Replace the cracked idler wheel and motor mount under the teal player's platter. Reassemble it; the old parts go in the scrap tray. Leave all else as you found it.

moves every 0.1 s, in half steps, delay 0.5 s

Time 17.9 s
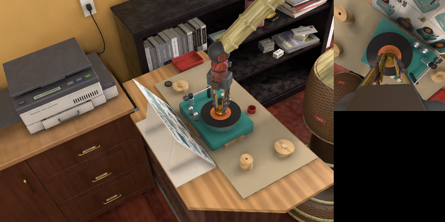C545 R528765511500600500412500548021e611633531

hold
R504488501
R504478501
R503468500
R504462498
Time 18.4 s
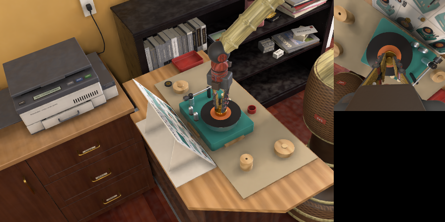C545 R528765511500600500412500548020e611633531

R512462494
R521466488
R541476478
R555482468
R572494458
R582504451500498500500
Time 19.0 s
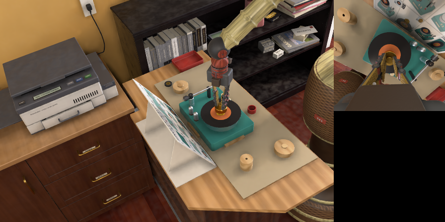C545 R528759511500600500412500548020e613631531

R593520446
R595532443
R590542446
R580550454
R563556464
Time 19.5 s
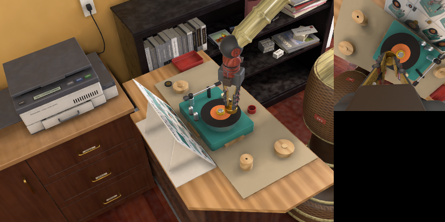C545 R540756504500600500412500548020e621626530

R547562475
R530564485
R519562491
R510556497
R504548501
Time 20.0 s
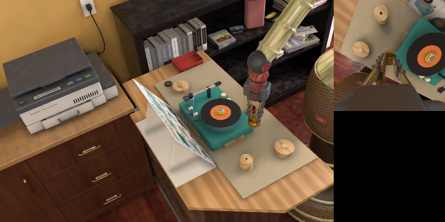C545 R563768490499600501412499547020e630625523

R500536503
R500526503
R502514501
R502506501
R502500501
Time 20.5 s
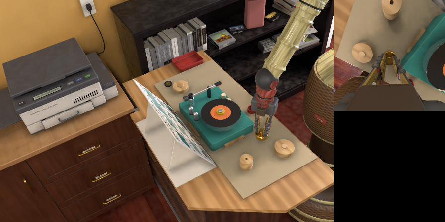C545 R568783488500600500412500547020e625630519

hold
hold
hold
hold
R499498504
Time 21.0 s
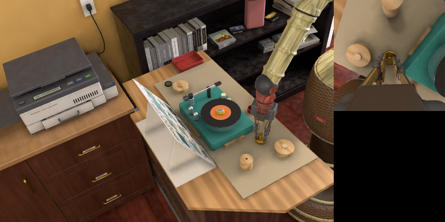C545 R568789488500600500412500547020e621634517

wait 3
R500496503500500500500
hold
hold
R502496501
R502498501500500500511
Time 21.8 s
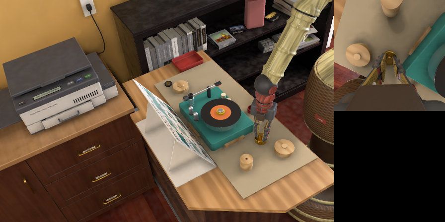C545 R567789488500600500412500547020e621634517

hold
hold
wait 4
R502490501
R500480503499500502500
R500462503
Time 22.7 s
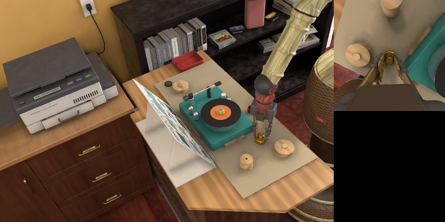C545 R567789488500600500412500547032e621634517

R502446504500500500503
R494428505
R485418511500498500500
R468414521500496500500
R452418532500494500500
R435432542501492498500
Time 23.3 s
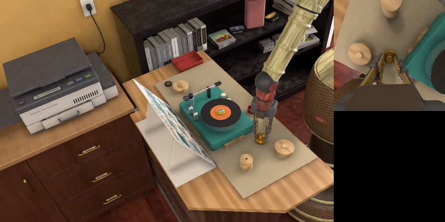C545 R567783488500600500412500547032e625630519

R422448550503490500500
R412464555502488501500
R408478560502488501500
R412492558500490500500
R421506552502490501500
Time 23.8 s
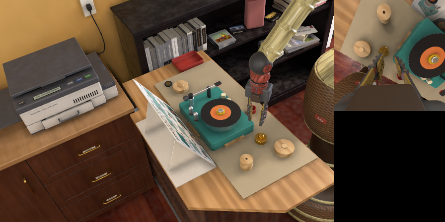C545 R560765492499600499410500545035e630624524

R436514541500492503500
R453520531500494503500
R473520520502496501500
R485516511
R494512505
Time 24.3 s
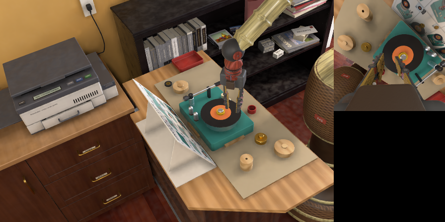C545 R536760507501600500406501535035e618628530

R499508502
hold
hold
hold
hold
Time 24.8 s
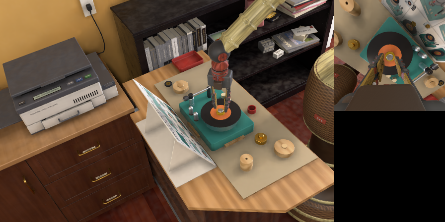C545 R528765512500600500405500532035e611633531

hold
R504496498
hold
R504496498
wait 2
R503504500
R503510500
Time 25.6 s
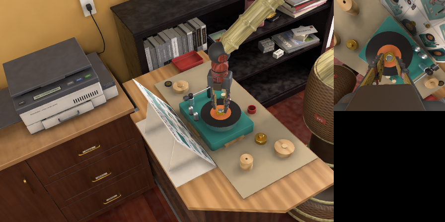C545 R528765512500600500405500532035e611633531

R503514500
R500510500
R503504500
hold
R504496501499500502477
hold
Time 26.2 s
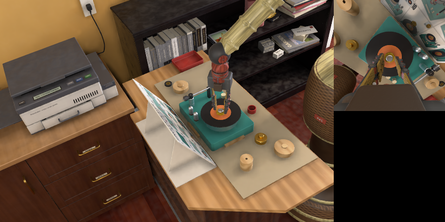C545 R528767512500600500405500532035e610634531

hold
hold
hold
hold
hold
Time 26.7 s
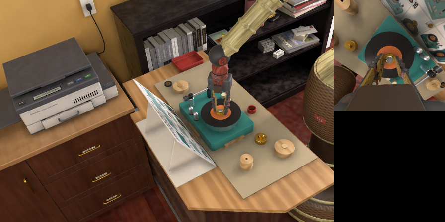C545 R528769512500600500405500532035e609635530

hold
hold
hold
R503492500
R503484500
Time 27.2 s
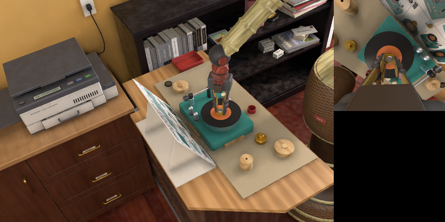C545 R528768512500600500405500532023e610634531

R503472500
R503460500
R503456500
R503454500
R503460500
R504466498
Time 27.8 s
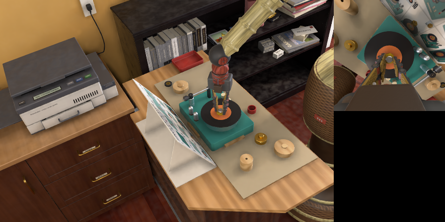C545 R528768512500600500405500532023e610634531

R505476489
R509482477
R516490457
R523492440
R529492422
